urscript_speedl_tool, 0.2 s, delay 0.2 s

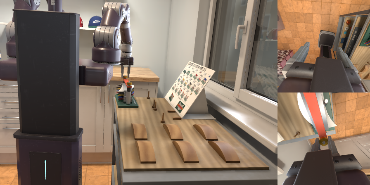R -70 292 1641, 0 100 0, -100 0 -8, 29. L -457 165 1487, 0 100 0, 100 0 -1, 94. Base. Camera 455, 1 24 97, 100 -6 0

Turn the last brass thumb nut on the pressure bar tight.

speedl(in_tool([0.000, 0.000, 0.000, -0.01, -0.01, -2.17]), a=5) # right
rq_move(150) # right
speedl(in_tool([0.000, 0.000, 0.000, 0.00, 0.00, 0.00]), a=5) # left
rq_move(0) # left
set_base([0.000, 0.000, 0.00])
